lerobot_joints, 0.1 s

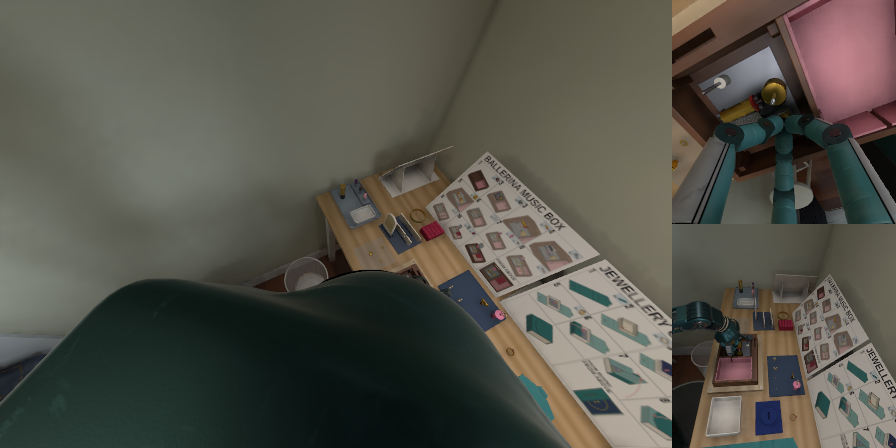R joints 33 -17 122 20 -70 149, 311 -110 829, 0 0 -100, -100 5 0, 3, tips 0 -10 153, 9 5 153, -8 5 152. Torso joints 730. Base. Camera 87 29 1607, 43 22 -88, 45 -89 0
{"j1.pos": 33.5, "j2.pos": -17.4, "j3.pos": 121.9, "j4.pos": 20.3, "j5.pos": -69.9, "j6.pos": 148.6, "grip.pos": 2, "thumb_x.pos": 0.0, "thumb_y.pos": -10.0, "thumb_z.pos": 152.6, "index_x.pos": 8.7, "index_y.pos": 5.0, "index_z.pos": 152.6, "middle_x.pos": -8.5, "middle_y.pos": 4.9, "middle_z.pos": 152.2, "t1.pos": 730.2, "forward.pos": 0.0, "left.pos": 0.0, "turn_left.pos": 0.0}

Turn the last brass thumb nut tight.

{"j1.pos": 39.7, "j2.pos": -13.1, "j3.pos": 119.0, "j4.pos": 35.2, "j5.pos": -86.3, "j6.pos": 120.5, "grip.pos": 2, "thumb_x.pos": 0.0, "thumb_y.pos": -9.9, "thumb_z.pos": 152.6, "index_x.pos": 8.5, "index_y.pos": 5.5, "index_z.pos": 152.9, "middle_x.pos": -8.8, "middle_y.pos": 5.1, "middle_z.pos": 151.7, "t1.pos": 730.2, "forward.pos": 0.0, "left.pos": 0.0, "turn_left.pos": 0.0}
